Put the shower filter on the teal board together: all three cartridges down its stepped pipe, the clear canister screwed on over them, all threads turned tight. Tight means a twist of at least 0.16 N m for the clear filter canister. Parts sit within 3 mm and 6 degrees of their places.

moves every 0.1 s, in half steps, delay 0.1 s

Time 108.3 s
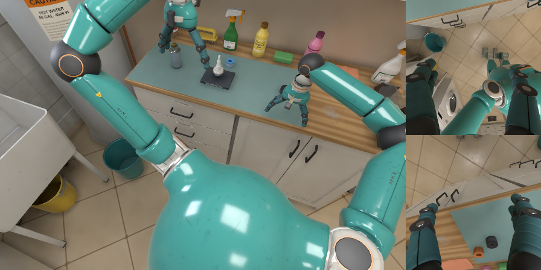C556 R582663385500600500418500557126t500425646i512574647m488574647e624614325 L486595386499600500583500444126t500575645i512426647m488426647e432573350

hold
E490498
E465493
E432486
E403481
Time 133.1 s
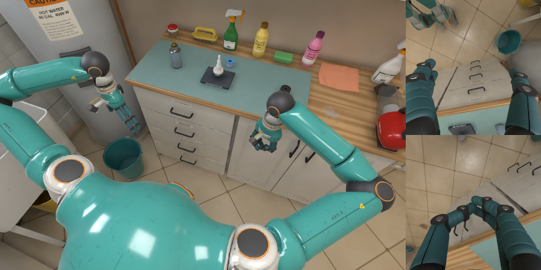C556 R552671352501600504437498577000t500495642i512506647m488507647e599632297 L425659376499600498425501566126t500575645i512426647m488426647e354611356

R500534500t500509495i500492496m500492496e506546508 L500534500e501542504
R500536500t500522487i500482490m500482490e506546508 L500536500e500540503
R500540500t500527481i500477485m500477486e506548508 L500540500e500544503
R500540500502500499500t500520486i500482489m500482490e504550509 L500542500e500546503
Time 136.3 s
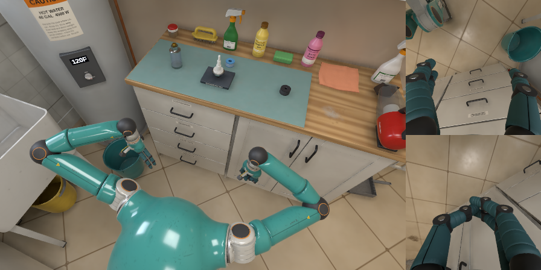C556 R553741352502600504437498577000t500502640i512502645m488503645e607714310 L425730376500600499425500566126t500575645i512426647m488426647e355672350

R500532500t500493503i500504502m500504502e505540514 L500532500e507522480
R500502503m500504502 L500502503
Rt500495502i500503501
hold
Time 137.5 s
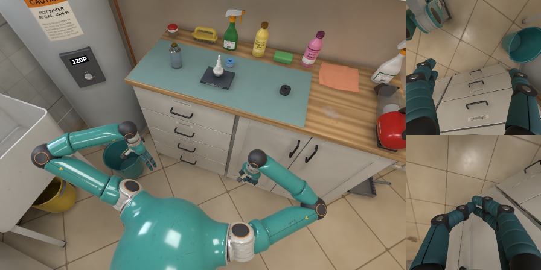C556 R552743351502600505436497577000t500496644i512505647m488506647e607716311 L425732376500600499425500566126t500575645i512426647m488426647e355673349

R500508503m500498499 L501508504
R500502503500500500500i500498499 L500502503500500500500
Rt500502500
hold
Ri500497499
Rt500502500
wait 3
E494486
hold
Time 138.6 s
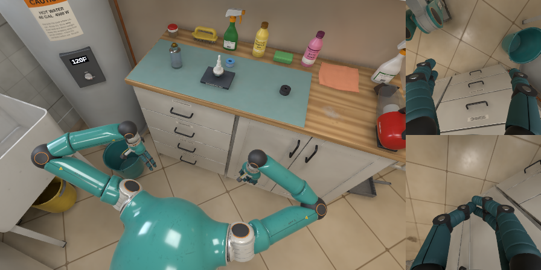C556 R552743351502600505436497577000t500497645i512505647m488506646e607716311 L425731376500600499425501566126t500575645i512426647m488426647e355673348

hold
hold
hold
hold
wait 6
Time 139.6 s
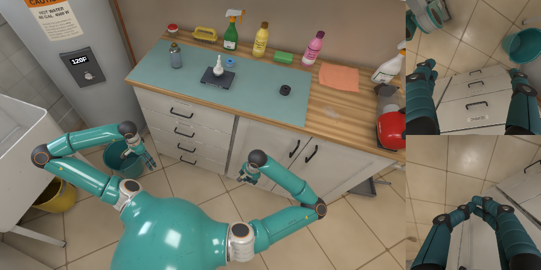C556 R552743352502600506436497577000t500497645i512505647m488506646e607716311 L424731376499600498424501565126t500575645i512426647m488426647e355673348

hold
hold
hold
hold
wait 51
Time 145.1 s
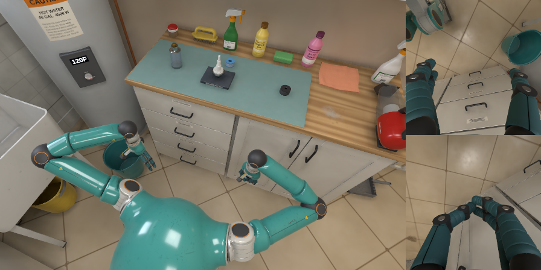C556 R552743352502600506436497577000t500497645i512505647m488506646e607716311 L424732375499600497424501565126t500575645i512426647m488426647e355673348

hold
hold
hold
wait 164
R500496500 L500496500e503486490
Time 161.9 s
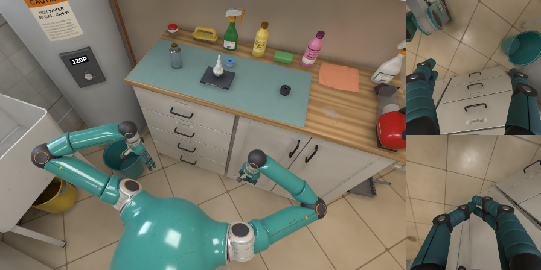C556 R552743352502600506436497577000t500497645i512505647m488506646e607716311 L424732375498600497424501565126t500575645i512426647m488426647e356673348

R499482498500500500500 L499482498500500500500e513444467
R499464498e495470494 L499466498498498501500e527406454
R500458500e492464493 L502458499e531398456
R500458500e493460491 L501458502e527402464
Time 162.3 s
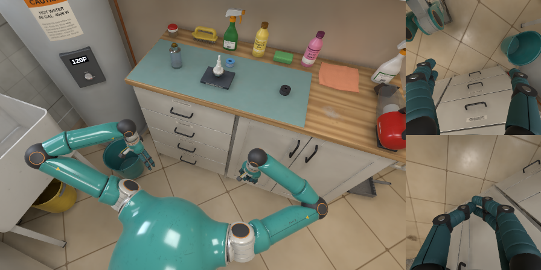C556 R552737352502600506436497577000t500497645i512505647m488506646e606710310 L424727375498600497424501565126t500575645i512426647m488426647e360657340

R500474500e495470491 L501472502e528420474
R501492502e498490494 Le527448479
L501500502
hold
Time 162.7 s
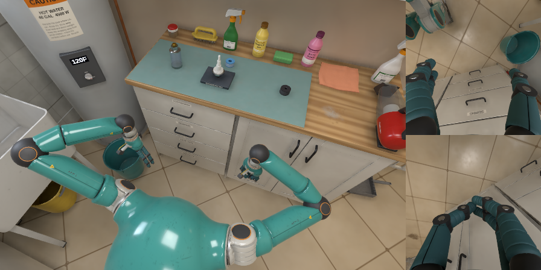C556 R552733352502600506436497577000t500497645i512505647m488506646e605706309 L424722375498600497424501565126t500575645i512426647m488426647e365645336

hold
L500498500
E500514
hold
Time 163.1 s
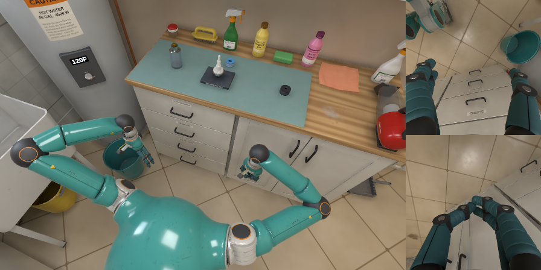C556 R552733352502600506436497577000t500497645i512505647m488506646e605706309 L424722375499600497424501565126t500575645i512426647m488426647e365645336

hold
hold
hold
hold
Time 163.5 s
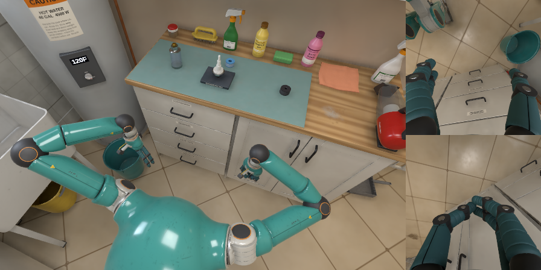C556 R552733352502600506436497577000t500497645i512505647m488506646e605706309 L424722375499600497424501565126t500575645i512426647m488426647e365645336

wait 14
E504509
E515533
E530565
E543594
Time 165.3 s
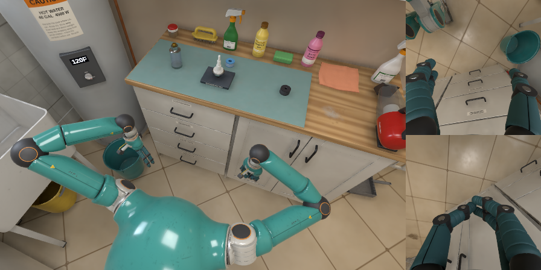C556 R552733352502600506436497577000t500497645i512505647m488506646e605706309 L424722375499600497424501565126t500575645i512426647m488426647e365645336

E550607
E547600
E535574
hold
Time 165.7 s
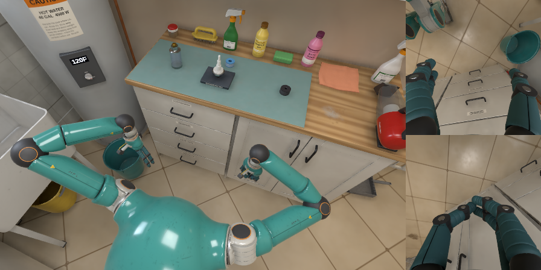C556 R552733352502600506436497577000t500497645i512505647m488506646e605706309 L424722375499600497424501565126t500575645i512426647m488426647e365645336

hold
hold
hold
hold
hold
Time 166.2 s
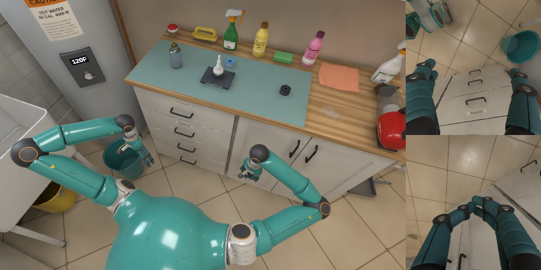C556 R552733352502600506436497577000t500497645i512505647m488506646e605706309 L424722375499600497424501565126t500575645i512426647m488426647e365645336

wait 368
L503508518496496495500t500492500i500508500m500508500e492516523
L508516536493490488500t500488500i500512500m500512500e479540549
L511528554488484481500t500489500i500511500m500511500e472556565
L511540565485480478500t500491500i500511500m500511500e482556568
